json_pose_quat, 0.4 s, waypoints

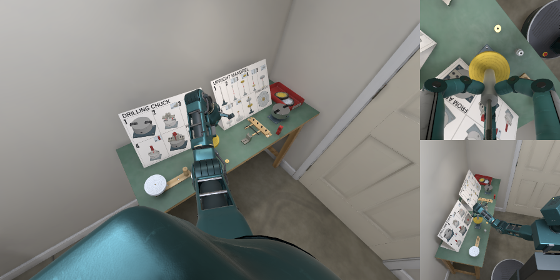R 450 442 195, 0 0 -100, -100 -8 0, 18, tips 0 -18 135, 15 8 135, -15 9 135. Base. Head 46 52. Camera 82 55 825, 42 44 -79, 72 -69 0
{"arm": {"position": [0.450, 0.442, 0.195], "rotation": [0.001, 0.736, -0.677, -0.001], "gripper": 0.018, "thumb": [0.000, -0.018, 0.135], "index": [0.015, 0.008, 0.135], "middle": [-0.015, 0.009, 0.135]}, "base": [0.000, 0.000, 0.000], "head": [0.806, 0.913]}

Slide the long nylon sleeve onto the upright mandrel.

{"arm": {"position": [0.450, 0.441, 0.190], "rotation": [0.000, 0.735, -0.678, -0.001], "gripper": 0.021, "thumb": [0.000, -0.020, 0.136], "index": [0.016, 0.009, 0.135], "middle": [-0.016, 0.009, 0.136]}}
